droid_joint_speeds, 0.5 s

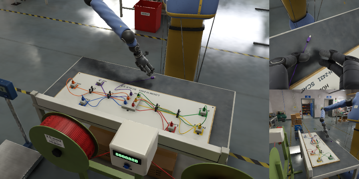R joints 57 66 -89 116 -60 -3 85, 493 -302 103, -16 36 -92, 68 72 17, 27, tips 0 -25 159, 15 24 160, -15 24 160. Torso joints 931. Base. Camera 1975 -197 1184, -76 -10 -64, -13 99 0

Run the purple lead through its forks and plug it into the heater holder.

[-0.25, -0.03, -0.08, -0.12, 0.32, 0.21, 0.08, 0.82, 0.000, 0.000, 0.000, 0.000, 0.000, 0.000, 0.000, 0.000, 0.000, 0.001, 0.000, 0.000, 0.002]
